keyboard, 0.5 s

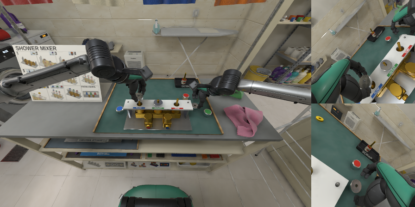R 217 392 375, 1 100 -1, -1 1 100, 56, tips 15 11 124, 23 82 126, 6 82 125, -10 40 66, -22 39 60. L -73 299 323, 0 100 0, -34 0 -94, 32, tips 16 -22 124, 24 -69 125, 7 -70 125, -10 -43 56, -22 -42 51. Base. Head 1 39. Camera 450, 0 74 68, 100 0 0

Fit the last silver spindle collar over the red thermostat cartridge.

R> a2 f29 w3 x10 thumb 0 6 0 index 0 -5 0 middle 0 -6 0 L> a1 f22 s1 x15
